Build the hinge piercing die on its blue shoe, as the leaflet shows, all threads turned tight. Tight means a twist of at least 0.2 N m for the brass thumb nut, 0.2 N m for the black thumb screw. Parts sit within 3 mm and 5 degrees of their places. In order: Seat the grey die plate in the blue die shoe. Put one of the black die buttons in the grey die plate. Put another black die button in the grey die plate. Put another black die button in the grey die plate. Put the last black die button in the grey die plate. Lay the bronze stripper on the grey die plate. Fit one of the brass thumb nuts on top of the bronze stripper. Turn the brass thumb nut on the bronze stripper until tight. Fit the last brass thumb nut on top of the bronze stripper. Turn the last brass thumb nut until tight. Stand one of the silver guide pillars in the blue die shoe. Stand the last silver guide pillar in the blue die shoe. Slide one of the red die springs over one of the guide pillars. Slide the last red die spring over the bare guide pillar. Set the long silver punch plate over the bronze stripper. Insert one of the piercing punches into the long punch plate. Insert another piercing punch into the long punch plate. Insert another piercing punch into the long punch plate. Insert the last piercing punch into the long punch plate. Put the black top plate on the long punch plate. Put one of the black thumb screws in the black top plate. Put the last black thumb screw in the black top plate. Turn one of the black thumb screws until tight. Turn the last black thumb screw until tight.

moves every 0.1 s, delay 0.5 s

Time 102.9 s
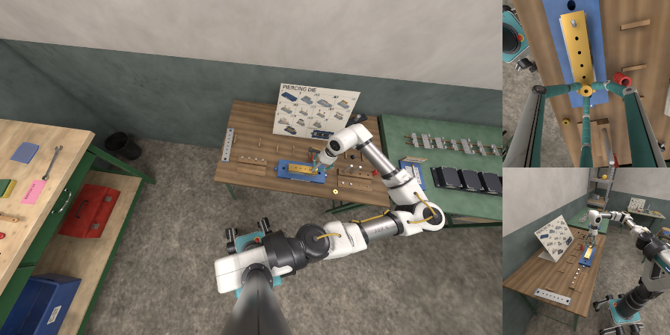C568 R583711337500600500576500565022t500483699i515509700m485509699e636645265

R499500499500523500500t500508498i490494496m509494497
R499500499500546500500t500508497i489494495m510494496
R499500499500564500500e500503501
R500500499500569500500t500509497i488494495m511493496
R500499499500571500500t500510497i486493495m512492496
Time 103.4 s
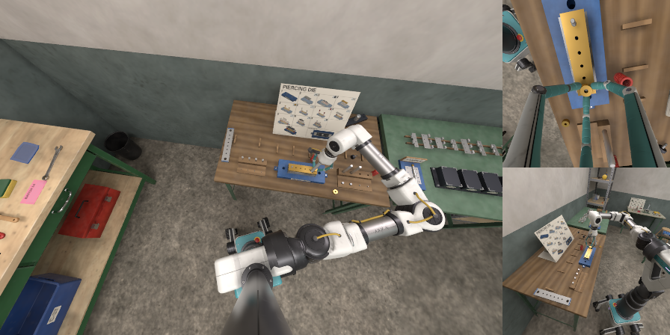C568 R583712337500600500577500564022t500483700i515509700m485509699e637645265

R500499499500571500500t500508498i488494496m510493497
R500499499500571500500t500510497i486493495m512492496
R500499499500571500500t500509498i488494496m510493496
R499499499500572499500
R499499499500572499500t500510497i486493495m512492495
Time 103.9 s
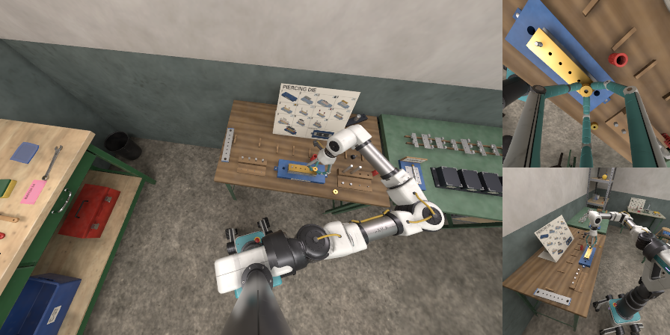C568 R583712336500600500598500480021t500483699i515508699m485509699e637646265

R499499499500572500500t500509497i488494496m511493496
R500499499500571500500t500510497i486493496m512492496e501501498
R500499499500571500500t500508498i488494496m510492496
R500499499500572500500
R499499499500572500500t500509497i487492495m513491495
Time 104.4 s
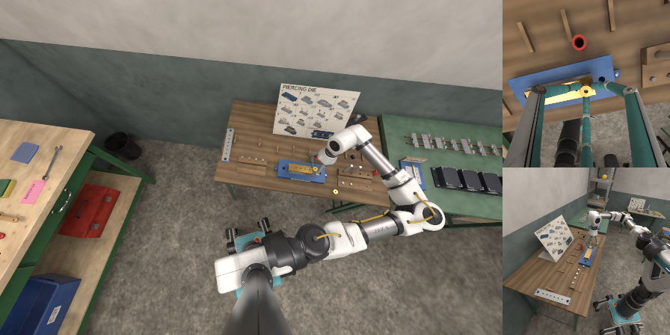C568 R583712336500600500543500409021t500483699i514508699m485509699e637645266

R499499499500572500500t500508498i488493496m511492496
R499499499500571500500t500509497i486492495m513491495
R499499499500571500500t500508498i488493496m511492496e500502500
R499499499500571500500t500509497i486492495m512491495
R499499499500572500500t500511497i484492494m514490495
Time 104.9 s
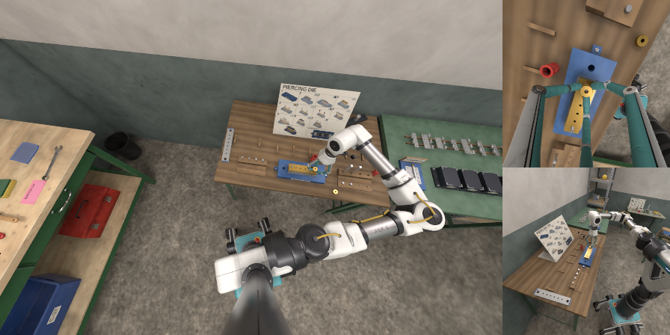C568 R584712336500600500444500417021t500484699i514509699m485509699e637645265

R499499499500572500500i483491494
R499499499500568500500t500508497i487493495m511493496
R499499499500547500500t500503499i496498499m504498499
R499499499500523500500t500499500i501500500m499500500
Rt500499500i501501500m498500500
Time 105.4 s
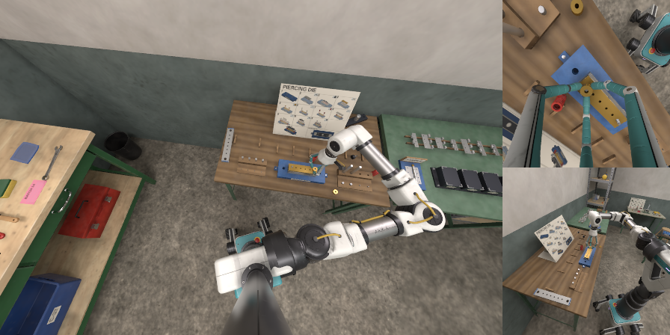C568 R583712336500600500401500515021t500484699i515509699m485509699e637645265

Rt500498500i501501500m498501500
Rt500498500i501502500m498501500
R499499499t500497500i502502500m498501500
Ri503502500
Ri502501500m499500500
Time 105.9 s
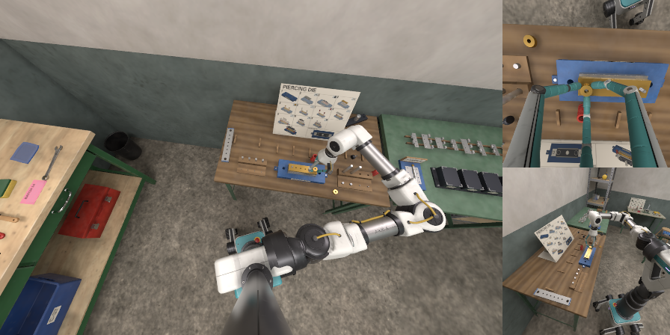C568 R583712336500600500421500561025t500482699i517509700m484510699e637645265

R500499499500488500500t500499500m499500500
R499498499500467500500
R499498499500448500500
R499498499500437500500e500502501
R499498499500434500500
R499498499500433500500
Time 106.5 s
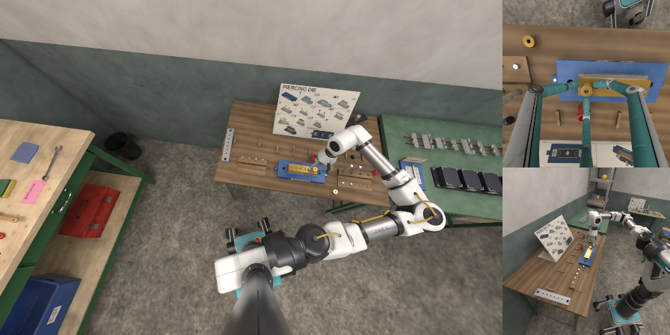C568 R583712336500600500419500559031t500478699i520511700m482511699e637645265

R499498499500432500500
R499498499501432500500m499500501
R499498499501432500500
R499498499501432500500m499500500
R499499499500432500500
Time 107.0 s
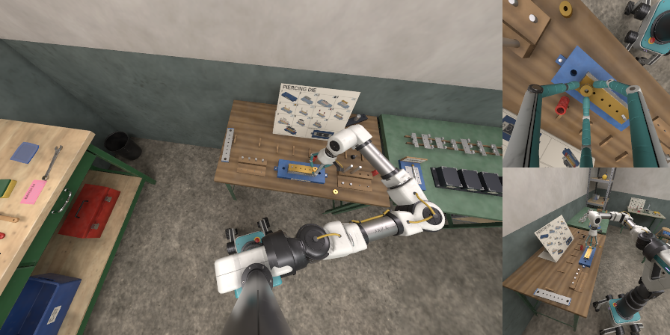C568 R583712336499600500402499480032t500478699i520511700m481511699e636645265

R499499499500433500500e501504500
R499499499500433500500
R499498499500433500500
R499498498500432500500
R499498498500432500500
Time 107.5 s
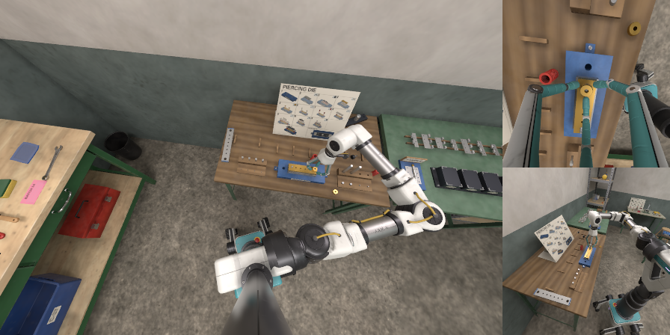C568 R583712337500600500463500407033t500478699i520511700m480511699e636645266

R500499498500432500500
R500499499500432500500
R499499499500432500500
R499498499500433500500
R499498499500433501500
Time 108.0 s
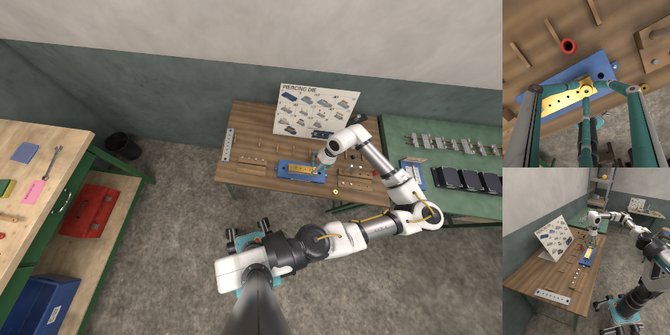C568 R583712336500600499556499417033t500478699i520511700m480511699e636646266

R499499499500433501500
R499499499500432501500e502503497
R499499499500432500500
R499498499501432500500
R499499499500432500500
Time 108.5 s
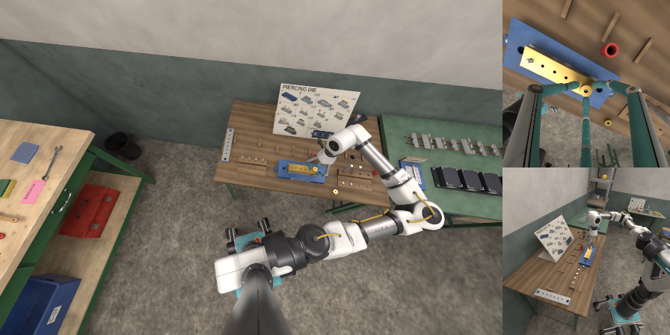C568 R583712336500600500600500509033t500478699i520511700m480511699e636645266

R500499499500432500500
R499499499500432500500
R499498499500444500500
R499498498500465500500
hold
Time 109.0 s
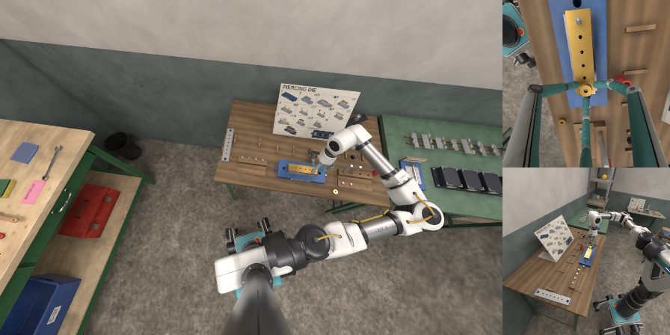C568 R583712336500600500548500588033t500478699i520511700m480511699e637646265

hold
Rt500504500i495497500m504498500
hold
Rt500504500m504498500
Rt500504500i499499499m504498500
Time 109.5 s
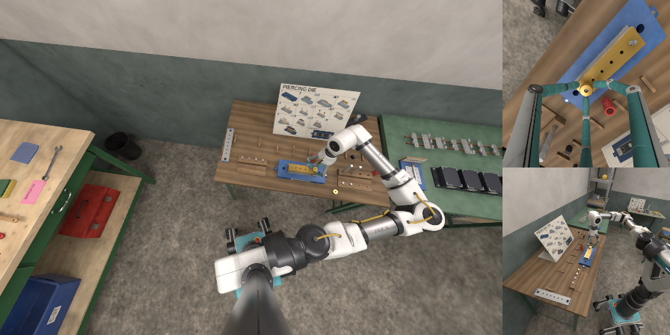C568 R583712336500600500490500599033t500478699i520511700m480511699e637645265

Rt500499500m504498500
Rt500501500i498498499m501500500
Rt500505498i491495497m506497497
Rt500510497i487492496m511494496
R499499499500512500500
R499499499500533500500
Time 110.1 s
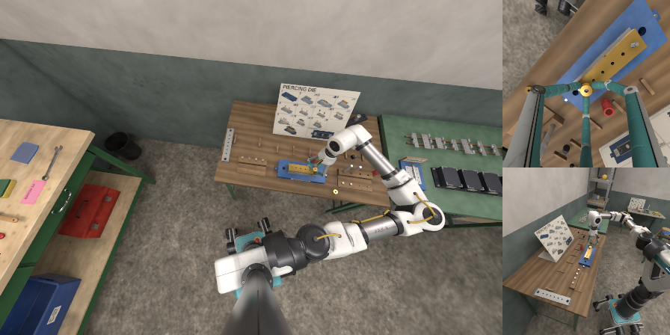C568 R583712336500600500490500599023t500482699i516509699m485509699e637645265

R499498499500552500500i488493496m511494496
R499498499500563500500i486494496m510493496
R499499499500567500500
R499499499500568500500t500509497m511492496e501502499
R499499499500569499500i486494495
R499498499500569499500
R499499499500569499500
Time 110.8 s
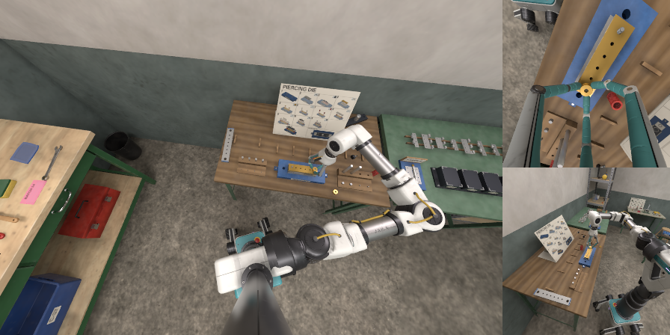C568 R583712336500600500536500593022t500482699i516508699m486509699e636645265

R499498499501568500500
R499499499501568500500
R499498499501569500500
R499498499500569500500
R499499499500569500500t500510497i485493495m513492495e500503501
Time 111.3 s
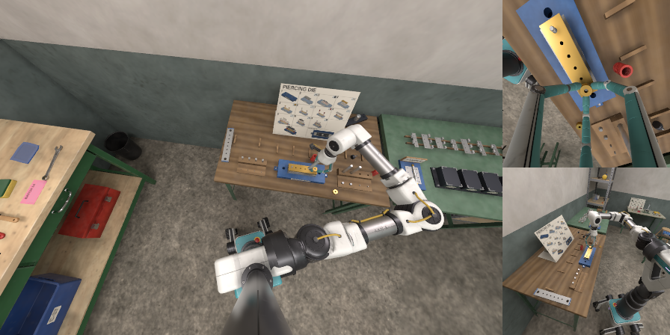C568 R583712336500600499598500521022t500482699i515508699m485508699e636646266

R500499499500569500500i484492494m514491494
R499498499500569500500
R500498499500569500500t500511497m515491494
R499498499500568499500i484492494
R500498499500568499500
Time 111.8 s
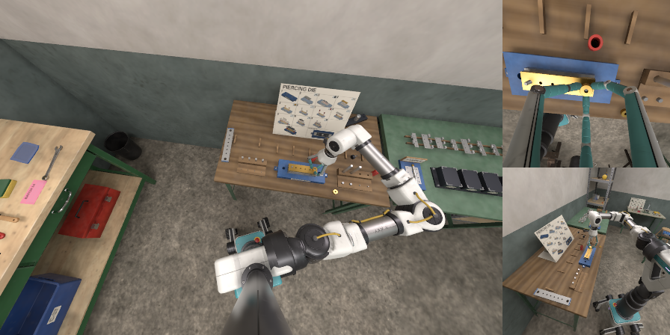C568 R583712336500600500571500430021t500483699i515509699m485508699e636645265

R499499499500568500500t500509498i486493495m513493496
R500499499500569500500t500509497i485492494m513492495
R500498499500569500500
R499499499500569500500
R499499499500569500500t500510497i484492494m514491494e500502500
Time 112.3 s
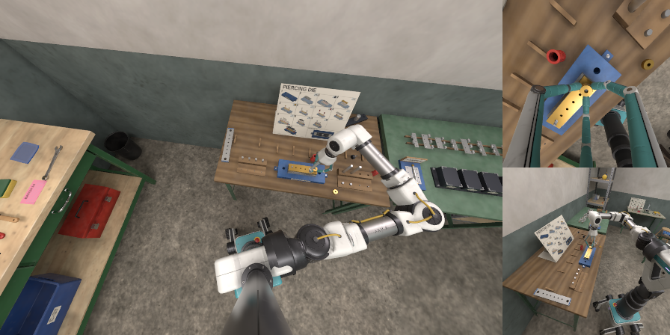C568 R583712336500600500471500404021t500483699i514509699m485508699e637646265

R499498499500568500500i483491493m515490494
R499498499500568500500
R499498499500568500500
R499498499500569500500
R499498499500556500500t500505498i491496497m507495497
